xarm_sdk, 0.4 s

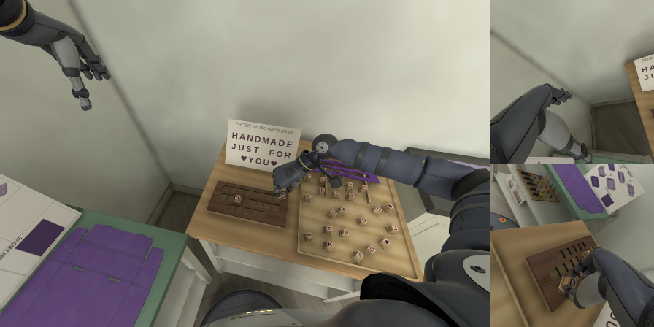R 437 -218 87, 5 -2 -100, -9 100 -2, 4, tips 15 34 124, 15 62 125, 6 45 63, -10 41 57, -22 42 51. L 538 202 474, 0 0 -100, -100 0 0, 96, tips 15 12 123, 21 -106 124, 4 -106 125, -13 -107 122, -28 -104 102. Base. Camera 127 -17 665, 63 -13 -77, -21 -98 0
right.set_servo_cartesian([436.9, -218.3, 87.1, -178.7, 2.9, -175.0])
right.set_gripper_position(38)
right.move_thumb(15.1, 34.0, 123.7)
right.move_index(15.4, 61.5, 124.8)
right.move_middle(6.4, 45.1, 62.6)
right.move_ring(-10.1, 41.3, 56.8)
right.move_little(-21.7, 41.7, 51.2)
left.set_servo_cartesian([538.0, 201.7, 474.0, 180.0, 0.1, -90.0])
left.set_gripper_position(850)
left.move_thumb(15.1, 12.0, 123.1)
left.move_index(21.1, -105.7, 124.2)
left.move_middle(4.0, -106.2, 125.3)
left.move_ring(-12.5, -106.9, 121.5)
left.move_little(-28.1, -104.4, 102.2)
base.move(0.0, 0.0, 0.0)

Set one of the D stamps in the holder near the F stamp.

right.set_servo_cartesian([494.9, -109.5, 87.1, -175.4, 9.6, -135.0])
right.set_gripper_position(0)
right.move_thumb(17.2, 49.0, 119.1)
right.move_index(18.4, 46.7, 120.2)
right.move_middle(6.4, 45.1, 62.4)
right.move_ring(-10.5, 41.6, 56.6)
right.move_little(-21.1, 41.0, 51.7)
left.set_servo_cartesian([536.8, 202.5, 474.4, 180.0, 0.0, -90.0])
